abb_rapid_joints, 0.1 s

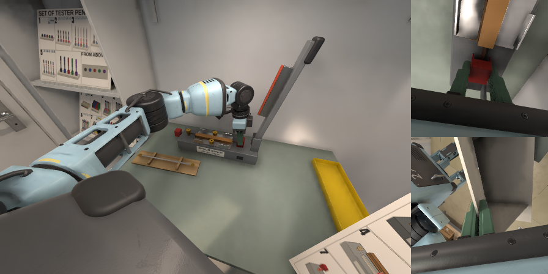R joints 155 65 -110 107 -40 107 -8, 353 -311 281, -41 28 -87, 72 -49 -50, 3. L joints 113 30 -86 67 92 -84 -34, 638 205 91, 6 -15 -99, 94 33 0, 30. Torso joints 423. Base. Head 37 39. Camera 174 51 483, 62 46 -63, 60 -80 0
T_ROB_R: MoveAbsJ [154.6,65.3,-110.3,106.8,-39.8,107.1,-7.9], vmax, fine, tool0;
T_ROB_R: g_MoveTo 2.7;
T_ROB_L: MoveAbsJ [112.9,30.3,-86.3,66.7,92.2,-84.1,-34.4], vmax, fine, tool0;
T_ROB_L: g_MoveTo 30.0;
Set_torso [423.4];
Set_base [0.0,0.0,0.0];
Set_head [36.7,39.0];

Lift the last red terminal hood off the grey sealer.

T_ROB_R: MoveAbsJ [154.6,65.3,-110.3,106.7,-39.6,107.2,-7.9], vmax, fine, tool0;
T_ROB_R: g_MoveTo 0.3;
T_ROB_L: MoveAbsJ [113.4,30.3,-86.0,66.8,92.4,-84.8,-34.2], vmax, fine, tool0;
T_ROB_L: g_MoveTo 0.0;
Set_base [-0.1,0.0,0.0];
Set_head [36.6,39.0];
